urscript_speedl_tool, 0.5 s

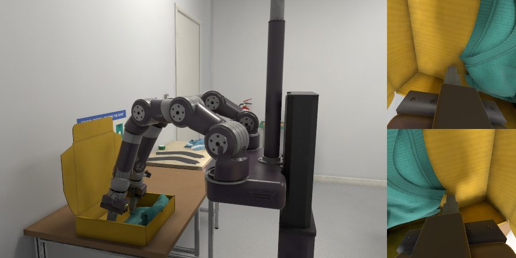R -273 559 1236, -16 97 19, -94 -21 28, 0. L -325 559 1057, -25 97 -7, 94 22 -28, 0. Base. Camera 580, 0 16 99, 100 0 0

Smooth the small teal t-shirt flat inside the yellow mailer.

speedl(in_tool([-0.009, 0.008, -0.032, 0.06, 0.01, -0.01]), a=5) # right
rq_move(219) # right
speedl(in_tool([-0.010, -0.009, -0.031, -0.06, 0.01, 0.01]), a=5) # left
rq_move(219) # left
set_base([0.000, 0.000, 0.000])
